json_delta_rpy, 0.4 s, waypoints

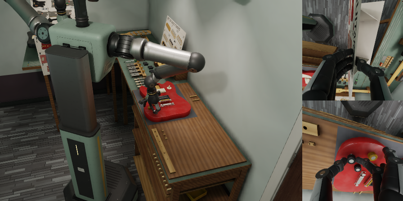R 213 -346 84, 15 -8 -99, 57 82 2, 19, tips 0 -22 145, 23 80 144, 0 15 146, -23 80 144. L 435 412 401, 5 5 -100, 72 69 8, 0, tips 0 9 144, 23 -6 146, 0 -6 146, -23 -6 145. Base. Camera -1059 -747 1122, 77 26 -59, 33 -94 2

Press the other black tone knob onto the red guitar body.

{"right": {"position": {"x": 0.4, "y": 0.3, "z": -6.5}, "rotation": {"roll": 0.0, "pitch": -0.6, "yaw": 0.1}, "grip": 0.03, "thumb": {"thumb_x": 0.0, "thumb_y": 5.9, "thumb_z": -1.5}, "index": {"index_x": 0.0, "index_y": -0.1, "index_z": 0.1}, "middle": {"middle_x": 0.0, "middle_y": -9.2, "middle_z": -3.2}, "ring": {"ring_x": 0.0, "ring_y": 0.1, "ring_z": -0.1}}, "left": {"position": {"x": -0.1, "y": 0.0, "z": 0.9}, "rotation": {"roll": 0.1, "pitch": -0.1, "yaw": 0.0}, "thumb": {"thumb_x": 0.0, "thumb_y": -21.8, "thumb_z": -12.8}, "index": {"index_x": 0.0, "index_y": 13.3, "index_z": -7.1}, "middle": {"middle_x": 0.0, "middle_y": 15.0, "middle_z": -8.0}, "ring": {"ring_x": 0.0, "ring_y": 14.3, "ring_z": -7.3}}, "base": {"forward": 0.1, "left": -0.1, "turn_left": 0.0}}
